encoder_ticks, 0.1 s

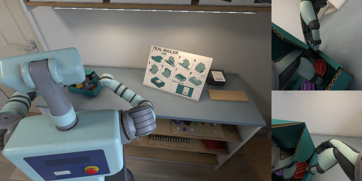R joints 46 21 -38 94 35 -79 119, 587 -11 77, 26 62 -74, 90 -44 -5, 50, tips 13 8 104, 17 71 105, 3 71 105. L joints 71 35 -72 77 71 -54 46, 586 38 20, 0 -1 -100, -83 56 0, 59, tips 13 -3 105, 18 -74 105, 3 -75 105. Torso joints 274. Base. Camera -270 -193 820, 70 -7 -71, -11 -99 -1
2574,2287,1614,3114,2450,1153,3402,50,13,8,104,17,71,105,3,71,105,2859,2441,1229,2927,2857,1431,2568,59,13,-3,105,18,-74,105,3,-75,105,274,0,0,2048

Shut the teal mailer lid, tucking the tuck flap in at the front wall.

2573,2287,1607,3103,2444,1166,3395,49,2,9,103,16,71,105,3,71,105,2860,2440,1229,2924,2859,1432,2565,51,13,-7,105,18,-68,105,3,-70,105,274,0,0,2048
